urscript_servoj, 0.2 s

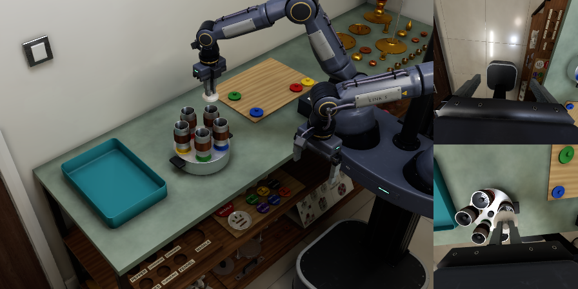R joints 12 22 -45 81 4 66 38, 354 -568 1062, 0 0 -100, -100 3 0, 14. L joints -41 37 -4 79 -14 77 41, 445 -33 1129, 0 0 -100, 0 -100 0, 110. Torso joints 576. Base. Camera 1230 483 2011, -49 -57 -66, -75 66 -2
servoj([0.2168, 0.3874, -0.7862, 1.4162, 0.0651, 1.1597, 0.6623]) # right
rq_move(223) # right
servoj([-0.7086, 0.6478, -0.0783, 1.3789, -0.2386, 1.3369, 0.7226]) # left
rq_move(0) # left
set_torso([0.576])
set_base([0.000, 0.000, 0.0000])

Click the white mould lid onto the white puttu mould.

servoj([0.2197, 0.3873, -0.7852, 1.4159, 0.0674, 1.1588, 0.6587]) # right
rq_move(255) # right
set_base([0.000, 0.000, -0.0002])
